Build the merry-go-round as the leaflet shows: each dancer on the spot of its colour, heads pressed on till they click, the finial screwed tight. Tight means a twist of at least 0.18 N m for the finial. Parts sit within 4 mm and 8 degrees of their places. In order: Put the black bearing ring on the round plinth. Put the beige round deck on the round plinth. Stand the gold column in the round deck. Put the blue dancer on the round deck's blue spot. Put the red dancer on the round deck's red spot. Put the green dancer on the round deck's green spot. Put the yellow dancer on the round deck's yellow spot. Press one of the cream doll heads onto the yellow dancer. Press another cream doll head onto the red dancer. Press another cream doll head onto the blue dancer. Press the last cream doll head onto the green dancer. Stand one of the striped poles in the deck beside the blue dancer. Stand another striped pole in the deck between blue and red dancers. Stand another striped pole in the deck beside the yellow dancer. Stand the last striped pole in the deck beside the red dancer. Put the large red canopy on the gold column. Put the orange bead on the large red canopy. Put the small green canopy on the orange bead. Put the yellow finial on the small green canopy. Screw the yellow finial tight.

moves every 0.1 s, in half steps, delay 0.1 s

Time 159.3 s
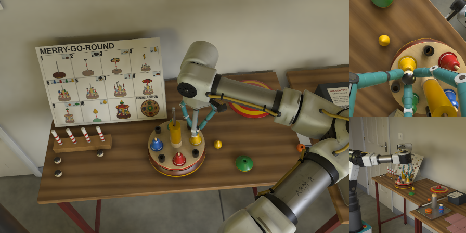C554 R510712393497600499405497467018t500486699i514509699m487508699e586642339

R501512497
R499512498t500510497i483491494m519492493
R497508499
hold
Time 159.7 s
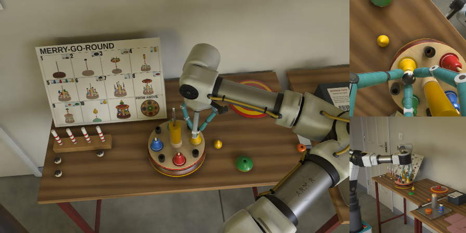C554 R511714393496600499406496467018t500486699i514508699m487509699e587643339

hold
R498500497
hold
hold
Rt500513496i478490492m521489491
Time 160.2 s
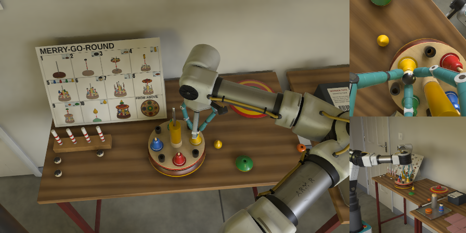C554 R511714393496600499406496467018t500486699i515508699m487509699e587644339

R499502498t500522492i467484485m532482484
R499508498t500526490i463481482m537480481
R501510497i463481481
R501514497t500525490m537480480
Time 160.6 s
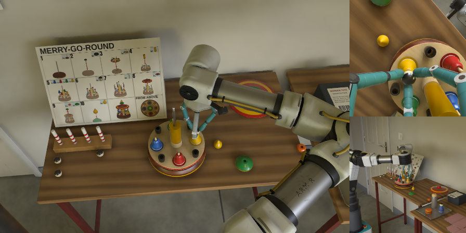C554 R511714393496600499406496467017t500487699i514508699m488508699e587644339

R501514497i462481481
R502516499
hold
R501510497
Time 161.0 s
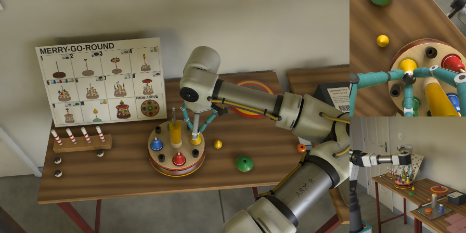C554 R511716393496600499406496467017t500487698i514508699m488509699e587644339

R501506497
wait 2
R498498497t500512496i480490493m519489493
R495492496t500499500i500500501m500500501
R495490496i501500500m499500500
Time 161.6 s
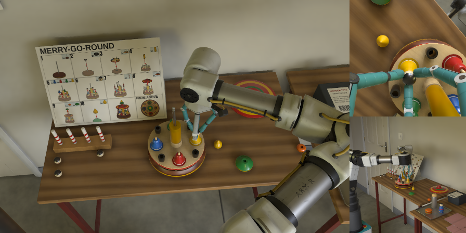C554 R511717393496600499406496467017t500487698i514509699m487509699e587645339

Rt500499500i501501500m499501500
Rt500499500i501501499m499501499
Rt500498499i502501499m499501499
Rt500493500i505502500m495502500
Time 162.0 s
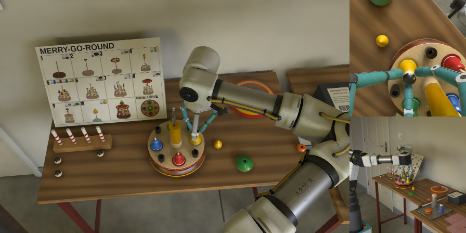C554 R511716393496600499406496467022t500485699i516510699m485510700e587644339

R499494498t500493501i503502500
R499478498t500495501
R499456498e499484498
R498424497i501500500m499500500e496468498
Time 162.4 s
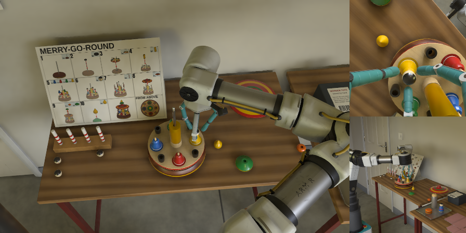C554 R511715393496600499406496467033t500477699i520512699m480512699e587644339

R496394498
R495370496500498500500t500499500
R491360496
R474362492499498498500
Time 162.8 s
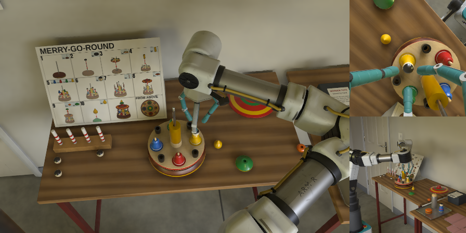C554 R510701393496600499406496467035t500477699i521512699m480512699e586639339

R453370489501498497500e462444526
R425386481501496497500e444440539
R397408474e431436545
R378432469
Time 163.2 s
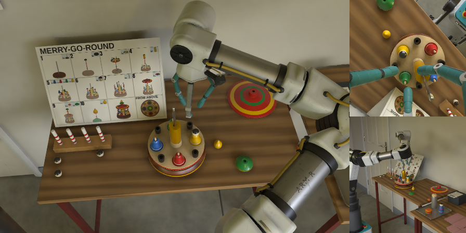C554 R505681392497600499406497466035t500476699i521512699m479512699e581630343

R364456466499498498500
R359478465
R355494467500498500500e406468553
R354508465500496500500e404468547
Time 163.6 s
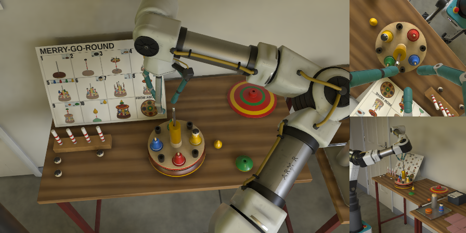C554 R485672388498600499406498465035t500476699i521512699m479512699e567621351

R357516466e399474546
R357526466
R360534466500498500500
R360542466
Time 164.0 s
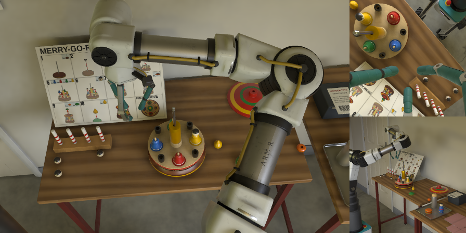C554 R463675383499600499407498463035t500476699i521512699m479512699e550616359

R362548467501496502500e388504536
R365554468
R367560467
R371566469502498499500
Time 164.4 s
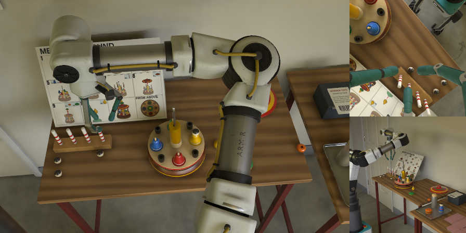C554 R441682379499600499408499462035t500476699i521512699m479512699e532616366

R373572470e382524518
R376578470
R383584471501498502500
R389592472501496502500
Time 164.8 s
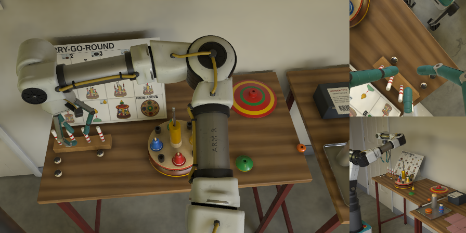C554 R421693375500600499408500461035t500476699i521512699m479512699e513619369

R394598473
R403608475e404556500
R412614479503498501500
R428620483503498501500
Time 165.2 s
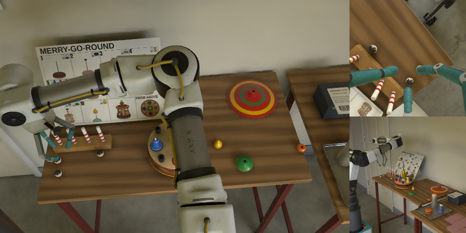C554 R404708371500600499408500460035t500476699i521512699m479512699e496627371

R447618486503496501500
R465602489
R481578493
R490548495
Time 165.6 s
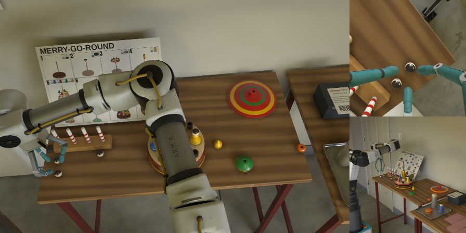C554 R395727369501600500409501458035t500476699i521512699m479512699e485637370

hold
hold
hold
hold
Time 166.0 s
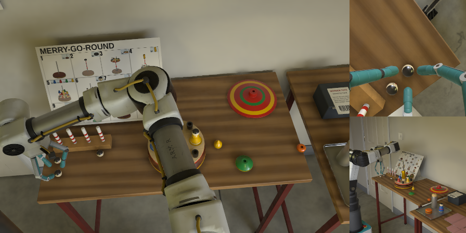C554 R394733369500600500409500458035t500476699i521512699m479512699e484641370

hold
R501516497e497504499
R501534497
R501544497
R499540498
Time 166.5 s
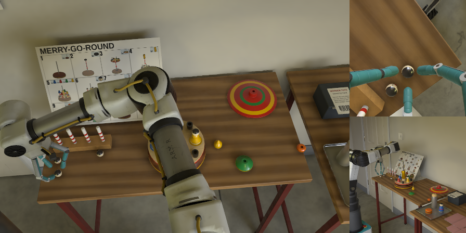C554 R394735369500600500409500458035t500476699i521512699m479512699e483642370

R499526498
hold
hold
hold
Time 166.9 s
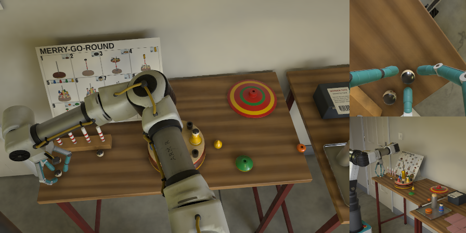C554 R394740369500600500409500458035t500476699i521512699m479512699e483644371

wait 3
R499500498
hold
hold
Rt500505500i496498500m505497500
Rt500510500i491495500m510494500
Rt500506500i495497500m505497500
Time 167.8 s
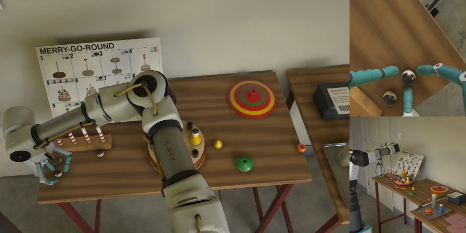C554 R394741369500600500409500458032t500477699i520511699m481511699e483645371

Rt500504499i495497499m506496498
Rt500508497i489494496m511494495
Rt500511496i485491494m515491494
R501492497
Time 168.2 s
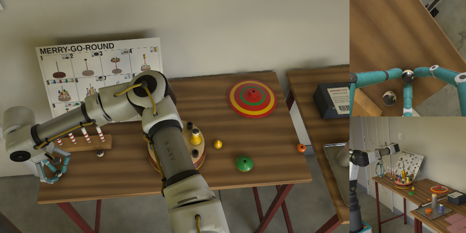C554 R394741369500600500409500458019t500484699i515508699m487508699e483645371

R501480497
R511458498
R528434499
R552418501m513493495e557448509
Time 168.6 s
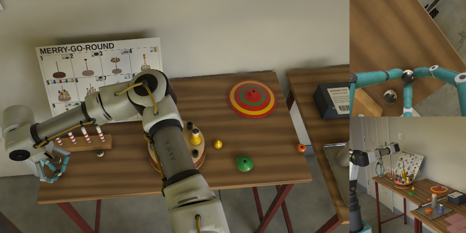C554 R394738369500600500409500458018t500485698i514508699m487507699e484644371

R581412502
R603416503
R618424505
R625432505e627458504
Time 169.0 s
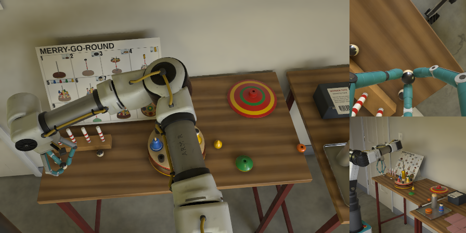C554 R405726369500600501409500458018t500485698i514508699m487508699e495635372

R631440507e630464498
R634446504e635466490
R637452505
R637458505
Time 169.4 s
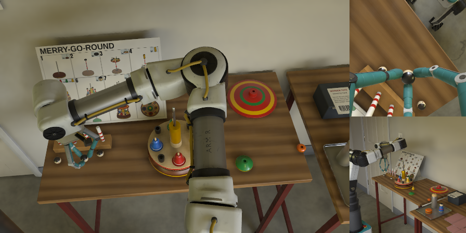C554 R425716371499600501409500458018t500485698i514508699m487508699e516629372

R637462505
R639464504e636492461
R639468504e639498452
R641472505e640502445
